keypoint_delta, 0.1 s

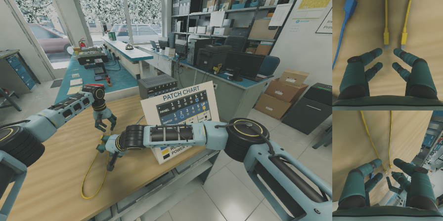R -245 425 293, -69 66 29, -71 -71 -6, 23, tips 19 -20 131, 19 20 131, -19 20 131, -19 -19 131. L -333 471 466, 0 100 0, -96 0 -28, 22, tips 19 20 131, 19 -19 131, -19 -19 131, -19 19 131. Base. Camera 1352, 0 60 80, 100 0 0

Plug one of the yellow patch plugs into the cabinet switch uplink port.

R500500500503504500497497500t500499500i500501500m500500500r500500500 L503519498497499500505499503t500500500i500500500m500500500r500500500 B500500500
